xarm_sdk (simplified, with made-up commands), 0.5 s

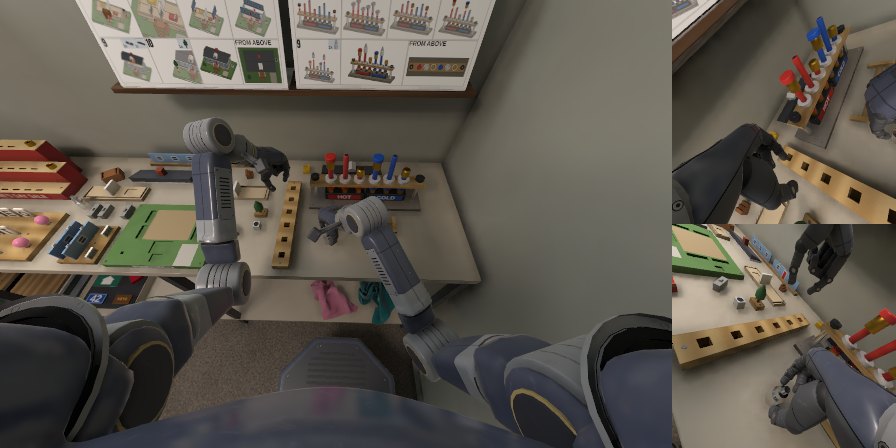R 448 40 38, -6 8 -99, 86 51 -1, 21, tips 15 21 125, 15 70 126, 6 43 74, -10 40 66, -22 39 60. L 563 185 134, 0 0 -100, -82 57 0, 19, tips 14 -23 124, 15 -71 126, 6 -44 74, -10 -40 66, -21 -39 59. Base. Camera 105 3 610, 56 2 -83, 3 -100 0
right.set_servo_cartesian([447.5, 39.7, 37.9, -179.4, -6.0, 120.6])
right.set_gripper_position(184)
right.move_thumb(15.1, 20.9, 124.6)
right.move_index(14.8, 70.2, 125.9)
right.move_middle(6.5, 43.3, 74.0)
right.move_ring(-9.9, 40.3, 66.0)
right.move_little(-21.7, 39.5, 59.6)
left.set_servo_cartesian([563.0, 184.7, 134.2, 179.8, 0.2, -124.7])
left.set_gripper_position(167)
left.move_thumb(14.5, -23.3, 124.2)
left.move_index(15.1, -70.5, 125.5)
left.move_middle(6.3, -43.8, 74.2)
left.move_ring(-9.7, -40.0, 65.7)
left.move_little(-21.3, -38.7, 59.1)
base.move(0.0, 0.0, 0.0)

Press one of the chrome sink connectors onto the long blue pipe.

right.set_servo_cartesian([447.6, 40.3, 27.7, -179.5, -6.0, 120.6])
right.set_gripper_position(0)
right.move_thumb(15.2, 29.6, 124.6)
right.move_index(15.1, 62.0, 126.1)
right.move_middle(6.4, 43.3, 74.1)
right.move_ring(-10.0, 40.4, 65.3)
right.move_little(-21.3, 39.4, 58.9)
left.set_servo_cartesian([563.0, 184.8, 134.1, 179.8, 0.2, -124.7])
left.set_gripper_position(168)
left.move_thumb(14.6, -23.4, 124.3)
left.move_index(15.0, -70.1, 125.5)
left.move_middle(6.1, -44.1, 73.8)
left.move_ring(-9.8, -39.9, 65.7)
left.move_little(-20.8, -38.8, 58.9)
base.move(0.1, 0.2, 0.0)
